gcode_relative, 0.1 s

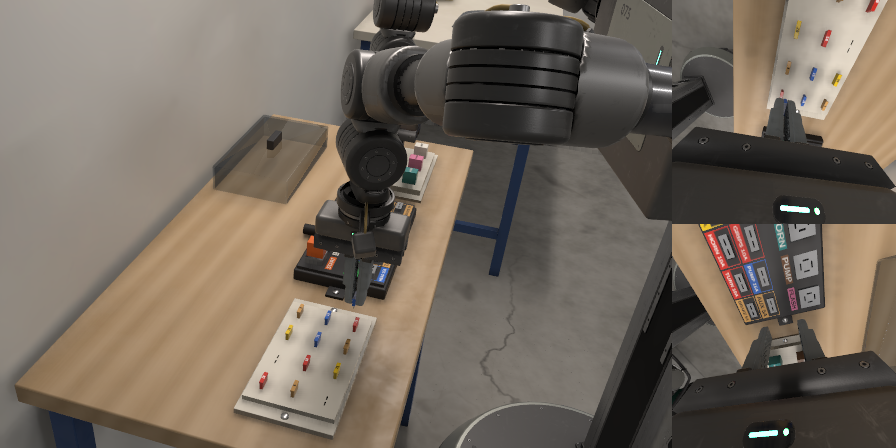R 451 -134 80, 1 0 -100, 96 -27 1, 38. L 498 217 80, 0 0 -100, 97 -26 0, 4. Camera 551 938 639, -2 -85 -53, -100 -1 7

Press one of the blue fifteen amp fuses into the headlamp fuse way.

T1 G91 G1 X-9.8 Y-20.0 Z0.0
T2 G91 G1 X-3.4 Y-12.5 Z0.1 A0.0 B0.0 C0.0 S0.0
